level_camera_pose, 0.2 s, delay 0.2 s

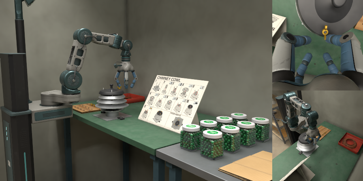R -68 246 1843, 0 100 -1, -8 1 100, 51, tips 0 -35 157, 39 0 158, 0 35 158, -36 0 158. Base. Camera 437, 0 15 99, 100 1 0
R483561711500600499492501600051t500500500i500500500m500500500r500500500 B500500500

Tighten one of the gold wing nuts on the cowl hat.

R483561701500600500492500600051i493500499
